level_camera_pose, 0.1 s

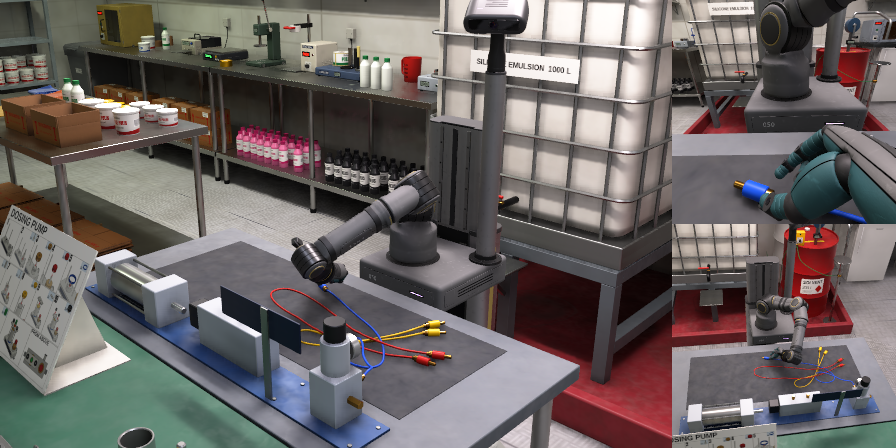R -36 779 1710, -31 71 64, 91 4 40, 10, tips 13 23 105, 13 55 106, 5 37 62. Base. Camera 1696, -1 34 94, 100 2 0
R491695677469571564591504540010t500500500i500500500m500500500 B500500500

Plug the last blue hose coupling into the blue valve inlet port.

R490699679469571563591504540008t500501500i500499500m500499499
